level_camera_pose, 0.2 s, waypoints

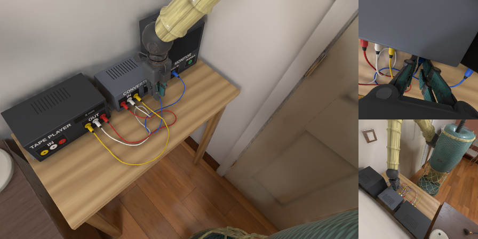R -24 632 519, -1 100 1, 72 0 70, 16. Camera 679, 8 84 54, 100 -9 0
R494658380499600501572500570016

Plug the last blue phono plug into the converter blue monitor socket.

R494656380499600501572500570016
